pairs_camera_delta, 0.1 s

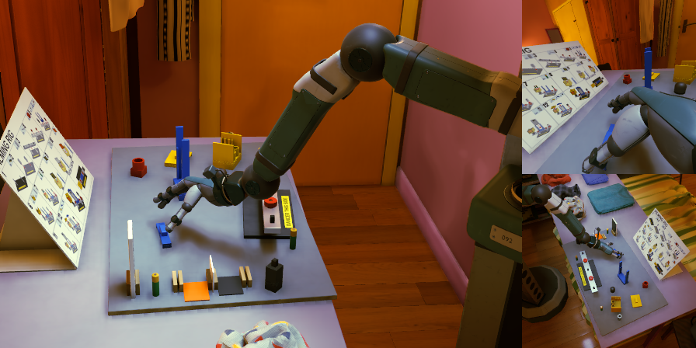R -202 83 1593, -77 63 7, -29 -45 84, 96, tips 15 -11 123, 23 103 125, 6 99 125. Base. Camera 885, 4 -89 -46

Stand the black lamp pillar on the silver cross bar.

thumb thumb_x=+0 thumb_y=-1 thumb_z=+0 index index_x=+1 index_y=+3 index_z=-1 middle middle_x=+1 middle_y=+7 middle_z=+0 | base forward=+0 left=+0 turn_left=+0.0
